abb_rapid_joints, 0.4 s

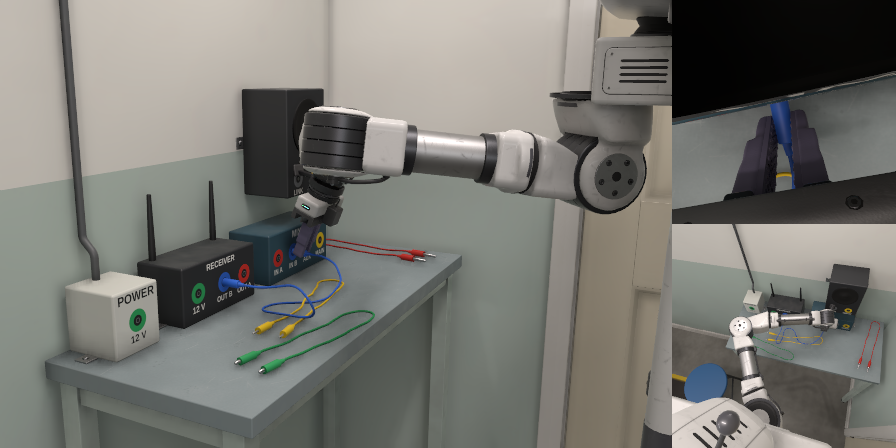R joints -38 97 96 108 -73 -75 -74, 787 -131 58, 38 0 -92, 0 -100 0, 12. Torso joints 638. Base. Camera 130 992 398, 45 -87 -22, -89 -46 0
MoveAbsJ [-37.7,97.2,95.8,107.9,-73.5,-75.4,-73.9], vmax, fine, tool0;
g_MoveTo 12.5;
Set_torso [638.0];
Set_base [0.0,0.0,0.0];

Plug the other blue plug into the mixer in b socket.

MoveAbsJ [-37.8,97.2,95.8,108.1,-72.9,-75.1,-74.1], vmax, fine, tool0;
g_MoveTo 35.5;
Set_base [0.1,0.0,0.0];
